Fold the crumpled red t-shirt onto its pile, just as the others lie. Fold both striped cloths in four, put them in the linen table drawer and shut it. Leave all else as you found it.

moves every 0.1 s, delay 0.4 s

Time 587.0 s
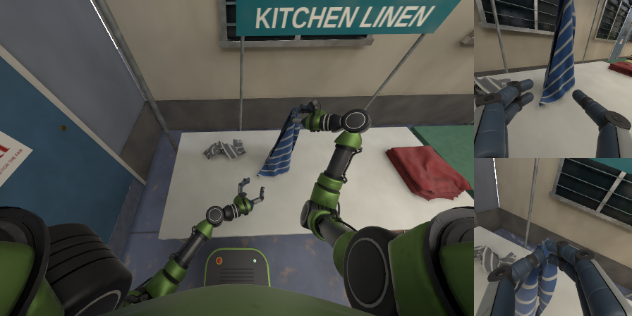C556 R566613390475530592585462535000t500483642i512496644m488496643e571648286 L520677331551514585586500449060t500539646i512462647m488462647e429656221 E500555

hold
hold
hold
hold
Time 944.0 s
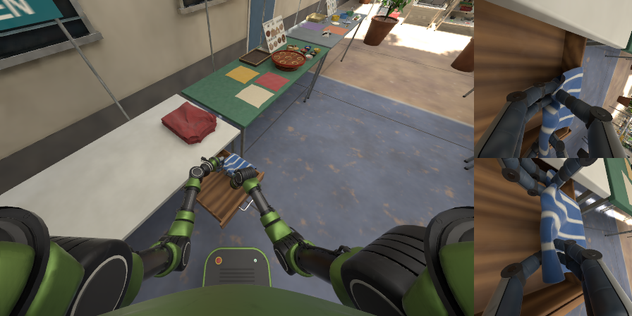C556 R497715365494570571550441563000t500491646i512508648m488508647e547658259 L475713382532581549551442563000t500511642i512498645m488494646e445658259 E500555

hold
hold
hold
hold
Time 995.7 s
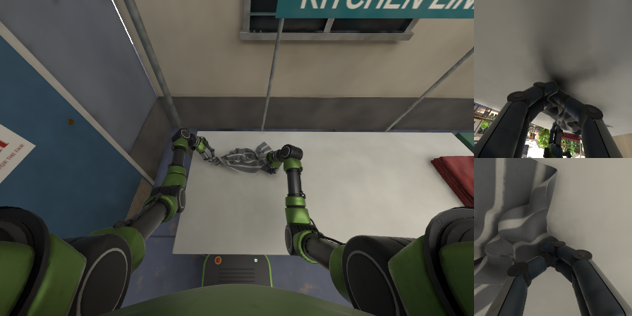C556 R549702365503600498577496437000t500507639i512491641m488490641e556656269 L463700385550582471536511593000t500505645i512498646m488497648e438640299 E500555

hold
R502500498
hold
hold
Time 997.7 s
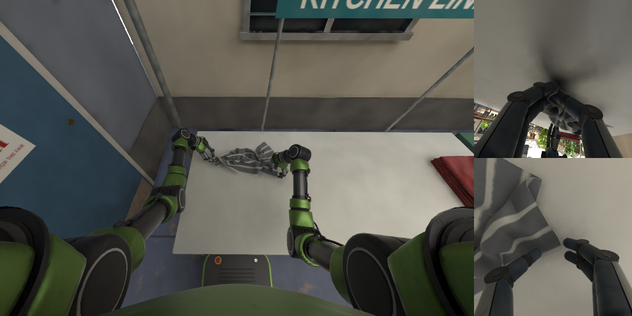C556 R555697361503600498581497442036t500473645i512526647m488526647e557656267 L463700385550582471536511593000t500505645i512498646m488497648e438640299 E500555

R499491500
R498491500
R498491500
R498492500
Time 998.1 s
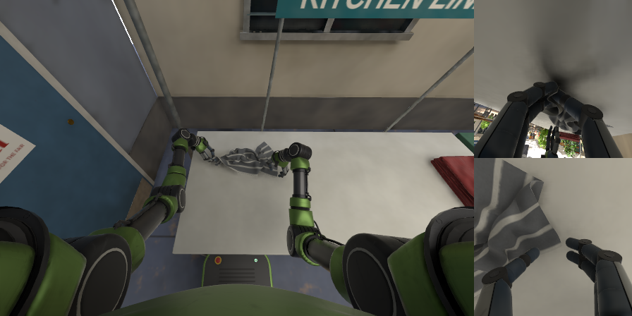C556 R554694361503600498581496442040t500471645i512528647m488528647e557656267 L463700385550582471536511593000t500505645i512498646m488497648e438640299 E500555

R499493500
R499494500
hold
R500497499
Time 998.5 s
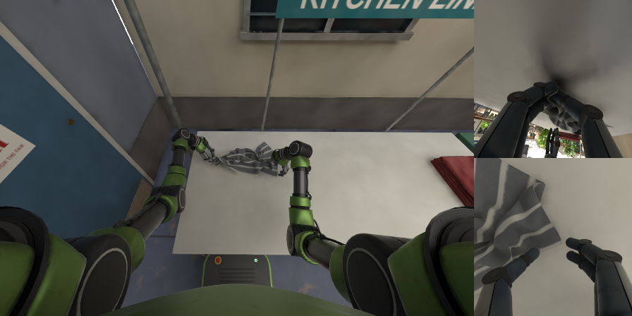C556 R554692361503600498581497442040t500471645i512528647m488528647e557656268 L463700385550582471536511593000t500505645i512498646m488497648e438640299 E500555

R500498499
hold
hold
R499501500500498500500
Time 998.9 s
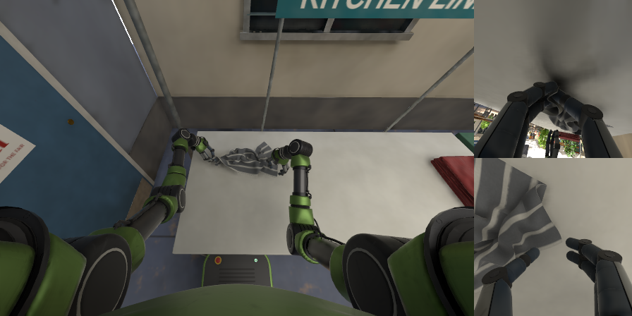C556 R553690361503600498581497442040t500471645i512528647m488528647e557656269 L463700385550582471536511593000t500505645i512498646m488497648e438640299 E500555

R498503501500496500500
R495506502500492500500
R493509503500489500500
R491512505500485500500
R490514506500483500500
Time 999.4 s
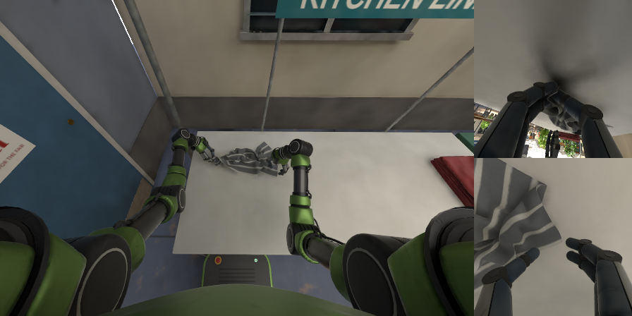C556 R553690361503600498581497442040t500471645i512528647m488528647e557656269 L463700385550582471536511593000t500505645i512498646m488497648e438640299 E500555

R490515506500484500500
R492515504500487500500
R495515502500491500500
R497514501500494500500
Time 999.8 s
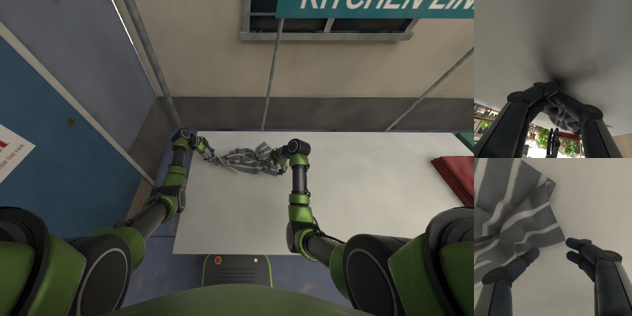C556 R552692363503600498587496451040t500471645i512528647m488528647e557655271 L463700385550582471536511593000t500505645i512498646m488497648e438640299 E500555

R499512500
R499511500
R500508500
R500506499
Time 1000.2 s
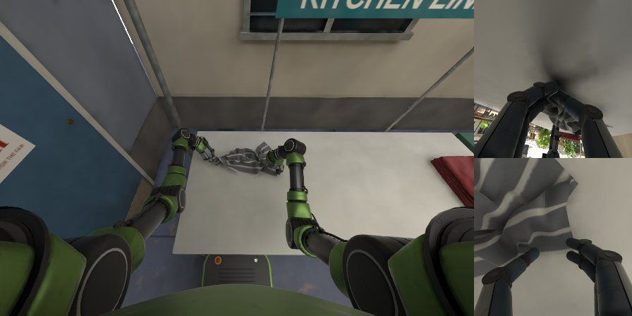C556 R549697364504600498594496465040t500471645i512528647m488528647e557654274 L463700385550582471536511593000t500505645i512498646m488497648e438640299 E500555

hold
hold
hold
Rt500504501i500494500m500495500
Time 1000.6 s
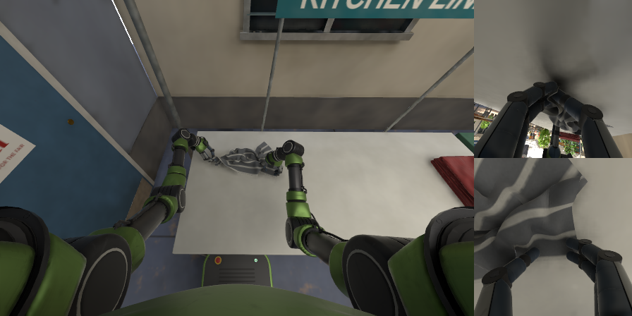C556 R548701365504600498595496468040t500471645i512528647m488528647e557654274 L463700385550582471536511593000t500505645i512498646m488497648e438640299 E500555

hold
Ri500494500m500495500
Rt500505500i500494500m500494500
Rt500506500i500494500m500495500
Ri500494500m500494500
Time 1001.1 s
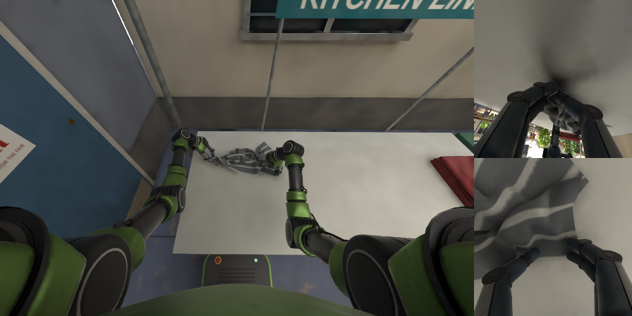C556 R548701365503600499595497468039t500472645i512528647m488528647e557654274 L463700385550582471536511593000t500505645i512498646m488497648e438640300 E500555

R502504498t500506500i500494500m500494500
Rt500506500i500494500m500494500
Rt500506500i500493500m500494500
Rt500506500i500493500m500494500
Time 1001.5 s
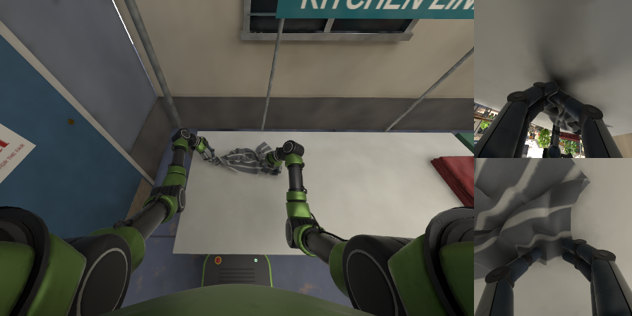C556 R548701365503600499595497468029t500475646i512520647m488521647e557654274 L463700385550582471536511593000t500505645i512498646m488497648e438640300 E500555

Rt500506500i500493500m500494500
Rt500506500i500494500m500494500
Rt500506500i500494500m500494500
Rt500506500i500494500m500494500
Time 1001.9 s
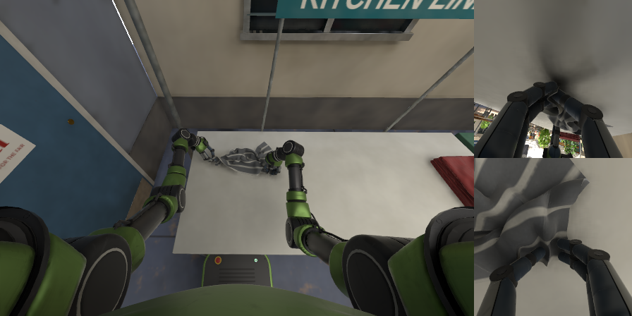C556 R548701365503600499595497468017t500480646i512514647m488514647e557654274 L463700385550582471536511593000t500505645i512498646m488497648e438640300 E500555

Rt500506499i500493499m500494499
Rt500504499i500497499m500497499
Rt500516493i500487494m500487494
Rt500528485i500479488m500478488
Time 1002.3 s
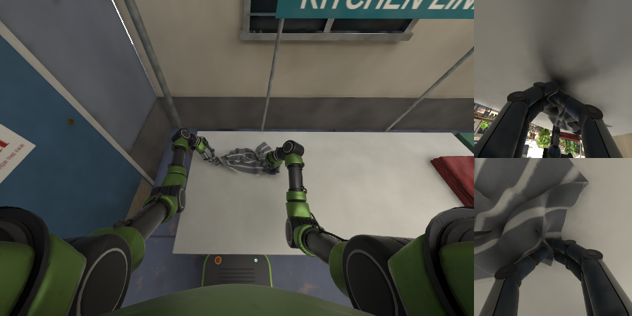C556 R548701365503600499595497468005t500485646i512507647m488508647e557654274 L463700385550582471536511593000t500505645i512498646m488497648e438640300 E500555

Rt500534478i500473484m500473484
Rt500531480i500476485
Rt500530481m500477486
hold
